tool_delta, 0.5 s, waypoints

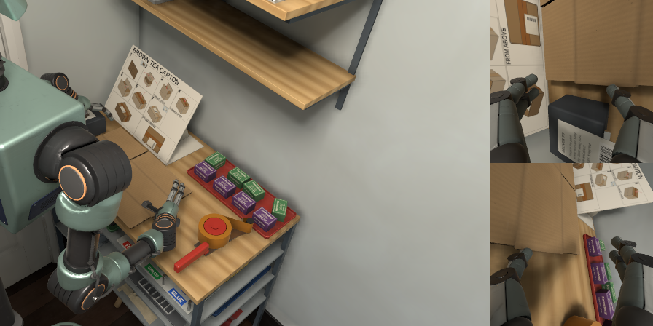R -75 1108 998, -5 40 92, 44 -81 38, 120, tips 0 -70 145, 12 68 147, -12 68 147. L -378 1095 1314, 50 85 17, -65 50 -57, 105, tips 0 64 145, 12 -58 146, -12 -58 146. Base. Camera 1178, 11 67 74, 99 -16 0

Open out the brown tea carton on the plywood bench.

R500497501500500500506t500492497i500501500m500501500 L532463446502511491494t500495501i500500500m500500500 B500500500
